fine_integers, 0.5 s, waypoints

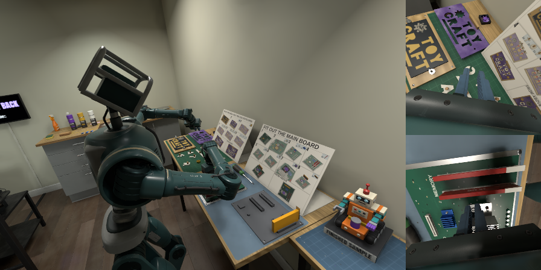R 398 60 41, 0 0 -100, -99 -12 0, 8. L 488 531 188, 42 52 -75, 77 -64 0, 18. Base. Camera 110 -732 643, 29 89 -36, 92 -36 -13
39845,5981,4147,23540,-20771,42,773,48838,53118,18781,-24218,-11413,-9217,1779,0,0,0

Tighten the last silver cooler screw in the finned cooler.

39972,6162,4347,23715,-20751,70,2273,48847,53143,18745,-24221,-11414,-9213,1779,14,-4,-2
